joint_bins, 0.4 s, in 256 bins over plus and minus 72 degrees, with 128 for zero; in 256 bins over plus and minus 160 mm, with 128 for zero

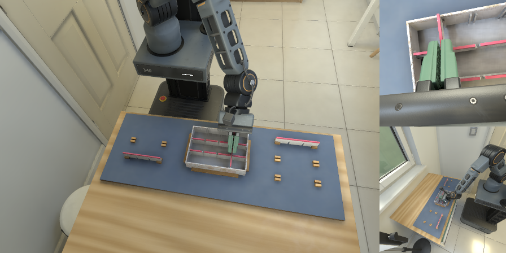R joints -49 38 108 -97 34 -47, 492 340 67, 76 4 -65, 5 -100 0, 2. Torso joints 419. Base. Camera 808 346 684, -50 -20 -84, -23 97 -9

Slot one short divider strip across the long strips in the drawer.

128 132 127 124 128 133 1 128 128 128 128
